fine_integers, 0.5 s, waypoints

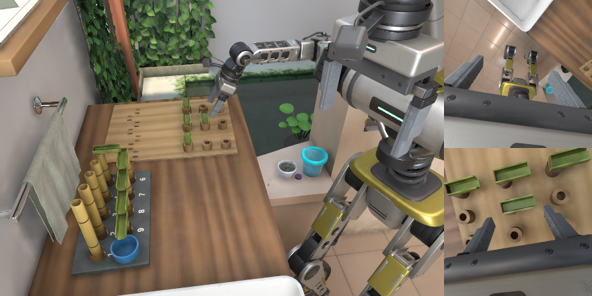R 228 -561 85, 42 -20 -88, -44 -90 0, 83. L 389 109 480, 0 0 -100, 0 -100 0, 110. Base. Camera 737 333 748, -40 -66 -64, -85 53 -2
22839,-56098,8505,28725,-6718,7137,8283,38861,10935,48047,31410,20,13,11000,0,0,0

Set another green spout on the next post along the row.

24680,-56932,4892,28622,-6828,7228,8283,38863,10938,48028,31412,18,14,11000,-6,-2,-4
